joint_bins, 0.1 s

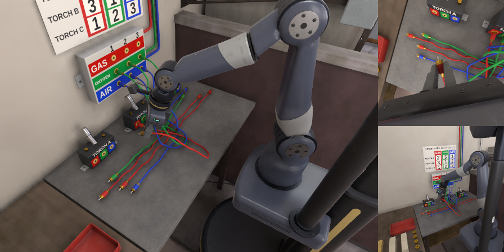R joints -22 21 96 7 43 -18, 481 195 181, 28 21 -93, 58 -81 -1, 15. Torso joints 462. Base. Camera 88 620 748, 35 -63 -69, -86 -51 3

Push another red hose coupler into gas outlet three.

137 128 118 126 140 129 0 128 128 128 128
